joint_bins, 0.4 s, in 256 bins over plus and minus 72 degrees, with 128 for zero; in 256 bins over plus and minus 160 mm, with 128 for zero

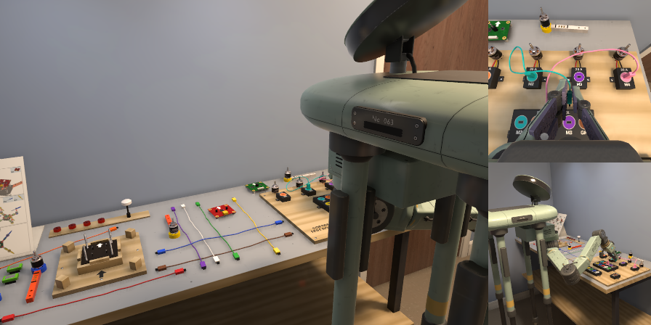R joints 105 76 -69 133 -102 81 -156, 627 -237 78, 62 0 -79, 0 -100 0, 8. Torso joints 592. Base. Camera -332 513 539, 88 -35 -31, -38 -92 -5

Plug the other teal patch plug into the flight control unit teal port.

131 123 120 130 121 125 126 17 128 128 128 128
